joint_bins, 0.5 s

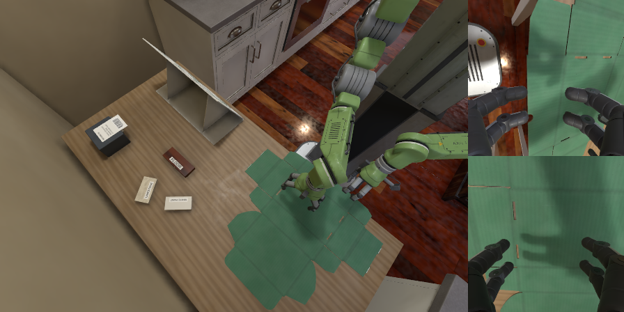R joints -21 -15 54 55 38 -116 -33, 450 -59 864, 0 -1 -100, -4 100 -1, 99, tips 18 -58 147, 18 58 147, -18 58 147, -18 -57 147. L joints -45 -52 36 103 7 -80 -108, 298 68 847, 42 -7 -90, 91 3 42, 45, tips 18 31 131, 18 -31 131, -18 -31 131, -18 31 131. Torso joints 814. Base. Camera 767 -116 1625, -31 -27 -91, -69 73 2

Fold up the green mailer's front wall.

127 141 118 118 121 139 131 202 128 128 128 128 128 128 128 128 128 128 128 128 123 129 125 124 124 133 133 92 128 128 128 128 128 128 128 128 128 128 128 128 128 128 128 128
